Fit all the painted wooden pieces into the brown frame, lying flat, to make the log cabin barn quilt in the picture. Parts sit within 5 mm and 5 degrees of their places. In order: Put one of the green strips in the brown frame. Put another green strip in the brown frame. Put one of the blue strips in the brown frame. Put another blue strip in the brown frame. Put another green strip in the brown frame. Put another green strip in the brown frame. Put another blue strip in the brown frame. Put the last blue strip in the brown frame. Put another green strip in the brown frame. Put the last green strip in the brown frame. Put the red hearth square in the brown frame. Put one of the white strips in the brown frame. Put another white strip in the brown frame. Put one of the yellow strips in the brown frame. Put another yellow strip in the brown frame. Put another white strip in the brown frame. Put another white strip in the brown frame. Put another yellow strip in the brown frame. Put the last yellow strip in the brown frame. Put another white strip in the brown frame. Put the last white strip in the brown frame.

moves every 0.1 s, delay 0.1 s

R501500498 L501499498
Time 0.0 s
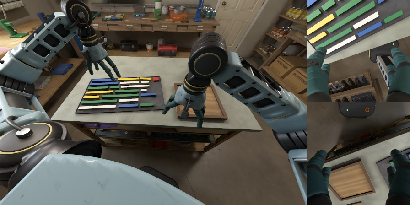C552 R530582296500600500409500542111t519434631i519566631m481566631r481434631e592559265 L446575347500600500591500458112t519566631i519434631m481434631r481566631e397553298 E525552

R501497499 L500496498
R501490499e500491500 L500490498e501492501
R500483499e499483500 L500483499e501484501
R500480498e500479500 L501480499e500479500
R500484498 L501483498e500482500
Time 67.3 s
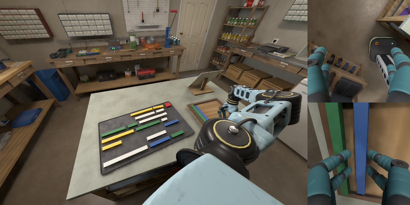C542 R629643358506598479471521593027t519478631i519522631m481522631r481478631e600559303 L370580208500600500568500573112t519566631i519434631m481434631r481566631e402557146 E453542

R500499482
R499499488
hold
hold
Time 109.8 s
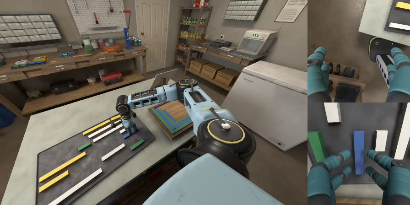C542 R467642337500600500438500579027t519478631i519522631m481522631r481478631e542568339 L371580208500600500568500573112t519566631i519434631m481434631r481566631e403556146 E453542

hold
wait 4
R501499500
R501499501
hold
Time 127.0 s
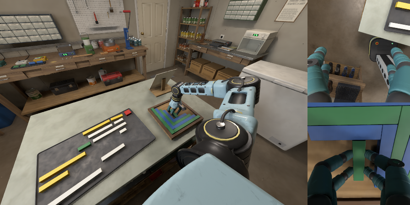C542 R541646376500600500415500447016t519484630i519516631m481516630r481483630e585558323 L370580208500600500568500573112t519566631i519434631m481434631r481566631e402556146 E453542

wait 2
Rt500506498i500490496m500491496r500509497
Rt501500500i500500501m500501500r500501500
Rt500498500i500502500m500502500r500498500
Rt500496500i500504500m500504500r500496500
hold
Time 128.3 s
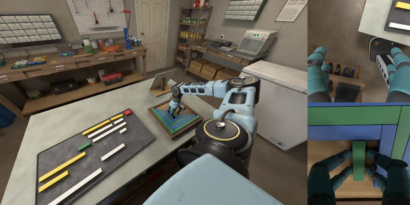C542 R541646376499600499415499447026t519479631i519522631m481521631r481479630e585558323 L370580208500600500568500573112t519566631i519434631m481434631r481566631e403556146 E453542

R497491498491500517500t500499500
R490495494
R485498491498500504500
R485499489
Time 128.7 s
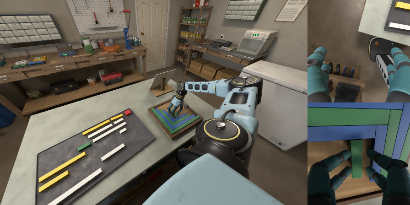C542 R540643375481598489417478449027t519478631i519522631m481522631r481478631e586557322 L370580208500600500568500573112t519566631i519434631m481434631r481566631e402556146 E453542

R489499489
R494499491
hold
hold
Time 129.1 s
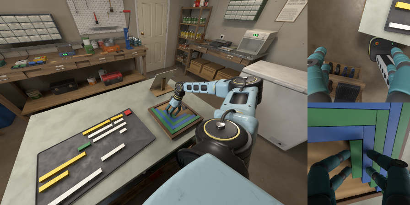C542 R536643372480597488417477449027t519478631i519522631m481522631r481478631e587557322 L370580208500600500568500573112t519566631i519434631m481434631r481566631e403556146 E453542

hold
hold
R501492500
R503485501
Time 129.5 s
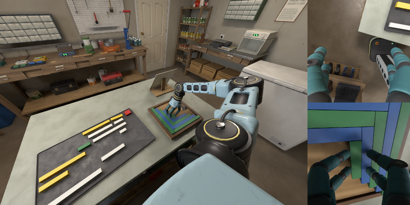C542 R536643372480597488417477449028t519478631i519522631m481522631r481478631e587557321 L370580208500600500568500573112t519566631i519434631m481434631r481566631e402556146 E453542

R503478501
R503477500
R501483500
hold
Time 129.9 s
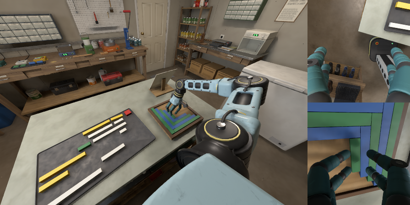C542 R537637372480597488417477449028t519478631i519522631m481522631r481478631e588556320 L370580208500600500568500573112t519566631i519434631m481434631r481566631e402556146 E453542

R500496499
hold
hold
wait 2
B500500501
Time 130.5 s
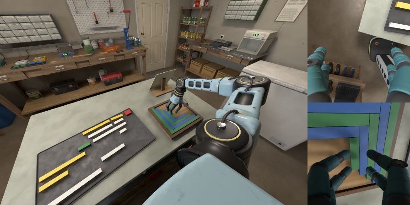C542 R537636372480597488417477449028t519478631i519522631m481522631r481478631e588555320 L370580208500600500568500573112t519566631i519434631m481434631r481566631e403556146 E453542

B501503510
B503509527
B505515545
B507519558
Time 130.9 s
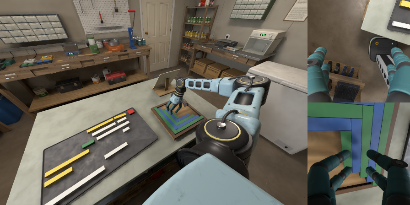C542 R536636372480597488417477449028t519478631i519522631m481522631r481478631e589555318 L370579208500600499568501573112t519566631i519434631m481434631r481566631e401556148 E453542

B508521563
B507520560
B505517549
B504511533
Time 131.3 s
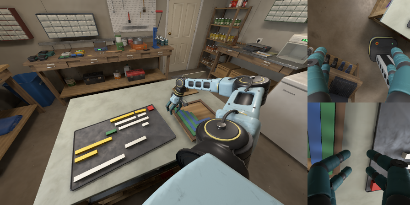C542 R537635372481597488417477449028t519478631i519522631m481522631r481478631e592555319 L371580208501600500568500573112t519566631i519434631m481434631r481566631e403556149 E453542

B502505515
hold
hold
hold
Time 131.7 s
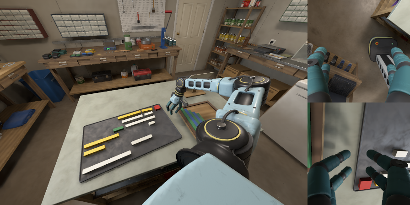C542 R537636372481597488417477449028t519478631i519522631m481522631r481478631e589555320 L371580208500600500568500573112t519566631i519434631m481434631r481566631e403556146 E453542

hold
hold
hold
hold
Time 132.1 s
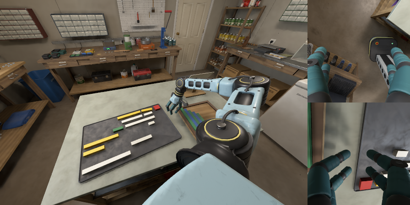C542 R537636372480597488417477449028t519478631i519522631m481522631r481478631e589555320 L370580208500600500568500573112t519566631i519434631m481434631r481566631e403556146 E453542

R499500499500499500500
R488500495502494500500
R473499491503488500500
R455499485505481500500
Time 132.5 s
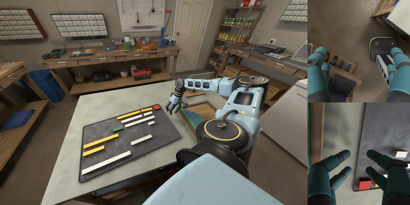C542 R535636372481597488419478446028t519478631i519522631m481522631r481478631e588555320 L370580208500600500568500573112t519566631i519434631m481434631r481566631e402556146 E453542

R443499482507476499500
R435499479507472499500
R432499478508471499500
R431499478507470499500
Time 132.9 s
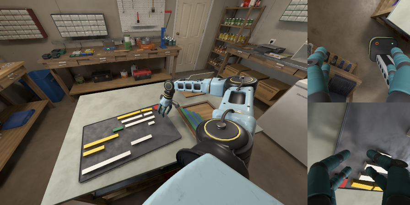C542 R518636367485598490435483426028t519478631i519522631m481522631r481478631e583558324 L370580208500600500568500573112t519566631i519434631m481434631r481566631e403556146 E453542

R430499478507470499500
R430499477506469499500
R430498477506470499500
R430498477506470498500e445512520
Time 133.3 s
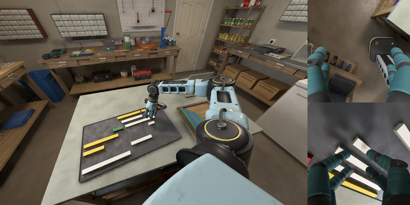C542 R496636360489599493462489408028t519478631i519522631m481522631r481478631e572563332 L371580208500600500568500573112t519566631i519434631m481434631r481566631e403556146 E453542

R431498478506470498500e440511517
R431499478505469498500e435508514
R431499478505469498500
R431499477505469497500
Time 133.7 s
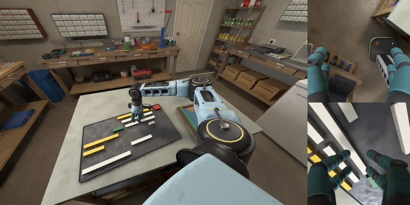C542 R474635354494600496494495400028t519478631i519522631m481522631r481478631e554566338 L371580208500600500568500573112t519566631i519434631m481434631r481566631e403556146 E453542

R431499478505470497500
R433502478504471497500
R438507480503473498500
R455516485502480499500
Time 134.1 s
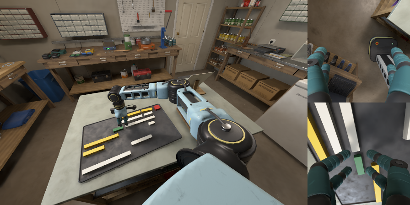C542 R453636347499600498526499404028t519478631i519522631m481522631r481478631e532568338 L371580208500600500568500573112t519566631i519434631m481434631r481566631e403556146 E453542

R474523491502488500500
R490521496
hold
hold
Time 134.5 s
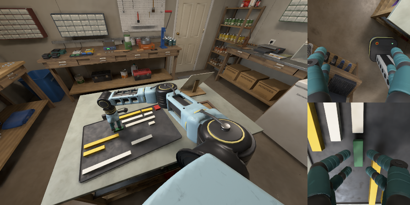C542 R444642344500600500540500408028t519478631i519522631m481522631r481478631e519572335 L371580208500600500568500573112t519566631i519434631m481434631r481566631e403556146 E453542

hold
R502500500500500500500
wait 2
R502506501
R502513501
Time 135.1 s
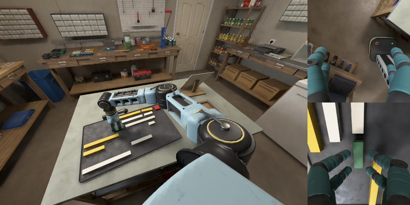C542 R444642344500600500540500408028t519478631i519522631m481522631r481478631e519572335 L371580208500600500568500573112t519566631i519434631m481434631r481566631e403556146 E453542

R502518501
R502518501
R502512500
hold
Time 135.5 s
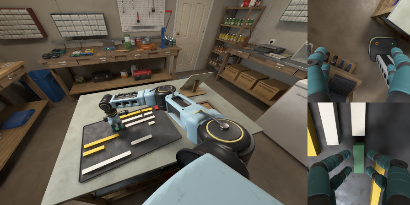C542 R444647345500600500540500408028t519478631i519522631m481522631r481478631e518574334 L371580208500600500568500573112t519566631i519434631m481434631r481566631e403556146 E453542

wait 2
R501500500
hold
Rt500504501i500495500m500496501r500506500
hold
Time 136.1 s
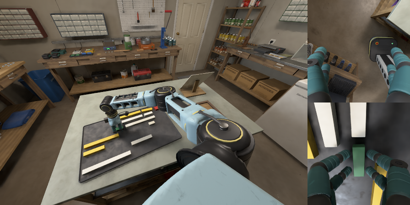C542 R444649345500600500540500408028t519478631i519522631m481522631r481478631e518575334 L371580208500600500568500573112t519566631i519434631m481434631r481566631e403556146 E453542

Rt500505500i500495500m500496500r500506500
Ri500498500r500502500
Rt500505499i500494498m500493498r500507498
Rt500509496i500486494m500486494r500514494
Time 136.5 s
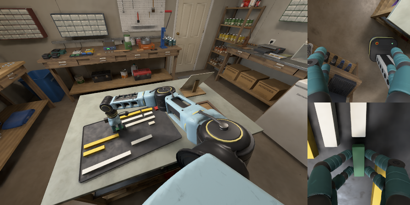C542 R444649345500600500540500408019t519482631i519518631m481519631r481483632e518575334 L371580208500600500568500573112t519566631i519434631m481434631r481566631e403556146 E453542

Rt500513495i500480491m500480492r500520491
hold
R502497500t500511496
R501486500e500491502
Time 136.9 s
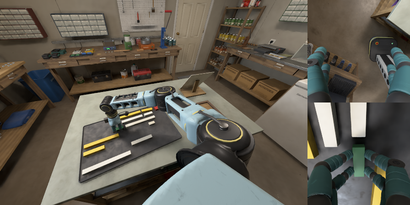C542 R444649345500600500540500408016t519484630i519516631m481517631r481484631e518575334 L371580208500600500568500573112t519566631i519434631m481434631r481566631e403556146 E453542

R503473500500501500500
R513462501500507500500
R527460503500515500500
R545470506500526500500
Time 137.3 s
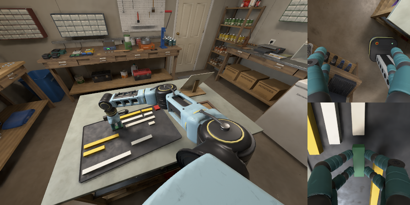C542 R445643345500600500538500408016t519484630i519516630m481517631r481484631e520572335 L371580208500600500568500573112t519566631i519434631m481434631r481566631e403556146 E453542

R560483509499534500500
R569493510499540500500
R573498511499543500500
R575499510499544499500
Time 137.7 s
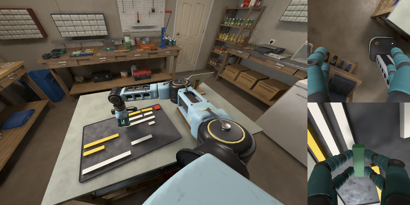C542 R460635347499600501508501400016t519484630i519516630m481517631r481484631e536569339 L371580208500600500568500573112t519566631i519434631m481434631r481566631e403556146 E453542

R575500510499544499500
R575500510499544499500
R575500510499544499500
R575500510499544499500
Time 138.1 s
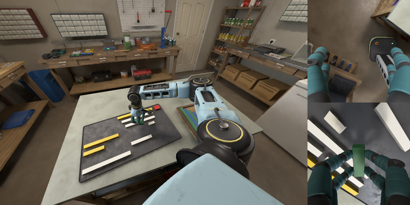C542 R482635350499600500462500407016t519484630i519516630m481517631r481484631e557566337 L371580208500600500568500573112t519566631i519434631m481434631r481566631e403556146 E453542

R575500510499544499500
R575500510499544499500
R575500510500544499500
R574500510500544499500
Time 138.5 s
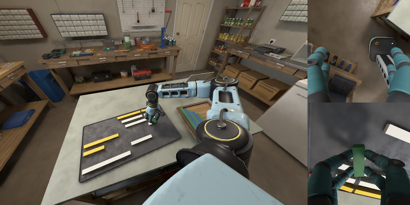C542 R505635354499600500424500435016t519484630i519516630m481517631r481484631e576561330 L371580208500600500568500573112t519566631i519434631m481434631r481566631e403556146 E453542

R574499510500544499500e542482465
R574499509499544500500
R573499509500543500500
R573500509500543500500
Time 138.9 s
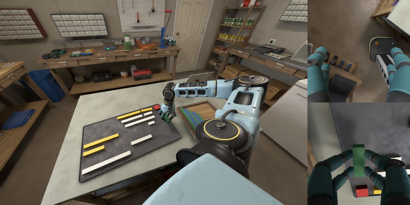C542 R528635357500600500403500477016t519484630i519516630m481517631r481484631e589554319 L370580208500600500568500573112t519566631i519434631m481434631r481566631e402556146 E453542

R574500510500543499500
R574499510500544499500e521489467
R574499510500544499500
R573499510500544500500
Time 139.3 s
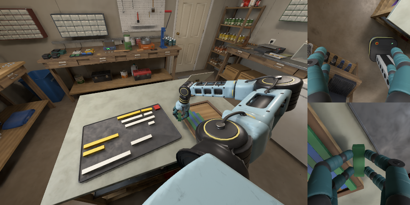C542 R551635360500600500403500524016t519484630i519516630m481517631r481484631e598549308 L370579208500600500568500573112t519566631i519434631m481434631r481566631e402557146 E453542

R573500509500543500500
R573500509500543500500
R573499509500543499500
R574499509500543499500
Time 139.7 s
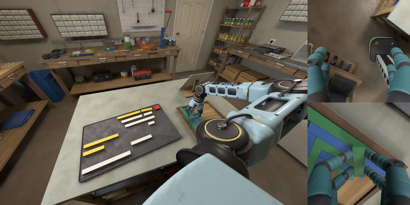C542 R573635363499600500424500565016t519484630i519516630m481517631r481484631e601548300 L370580208500600500568500573112t519566631i519434631m481434631r481566631e402557146 E453542

R571502509500542499500
R557513507500534499500
R540524505501524499500e498510507
R521528502501513499500e497511510
